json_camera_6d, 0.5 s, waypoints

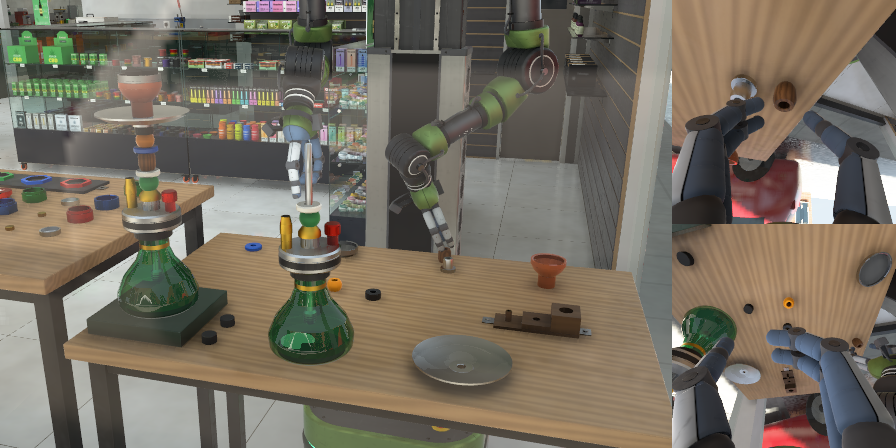R -52 -83 1374, 17 95 25, 37 -29 88, 42, tips 0 -66 146, 12 -8 133, -12 -7 134. L 246 35 1578, 41 89 22, 5 -27 96, 43, tips 0 31 146, 12 -30 147, -12 -29 147. Base. Camera 1277, 0 -95 -31
{"right": {"position": [-0.052, -0.083, 1.374], "rotation": [-0.913, 0.057, 0.403, 0.371, -0.293, 0.881], "gripper": 0.042, "thumb": [0.000, -0.066, 0.146], "index": [0.012, -0.008, 0.133], "middle": [-0.012, -0.007, 0.134]}, "left": {"position": [0.246, 0.035, 1.578], "rotation": [-0.912, 0.381, 0.151, 0.048, -0.266, 0.963], "gripper": 0.043, "thumb": [0.000, 0.031, 0.146], "index": [0.012, -0.030, 0.147], "middle": [-0.012, -0.029, 0.147]}, "base": [0.000, 0.000, 0.000]}

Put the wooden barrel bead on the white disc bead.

{"right": {"position": [-0.052, -0.083, 1.374], "rotation": [-0.913, 0.057, 0.403, 0.371, -0.293, 0.881], "gripper": 0.042, "thumb": [0.000, -0.066, 0.146], "index": [0.012, -0.008, 0.133], "middle": [-0.012, -0.007, 0.134]}, "left": {"position": [0.248, 0.060, 1.586], "rotation": [-0.912, 0.381, 0.150, 0.048, -0.266, 0.963], "gripper": 0.043, "thumb": [0.000, 0.031, 0.146], "index": [0.012, -0.029, 0.147], "middle": [-0.012, -0.030, 0.147]}, "base": [0.000, 0.000, 0.000]}
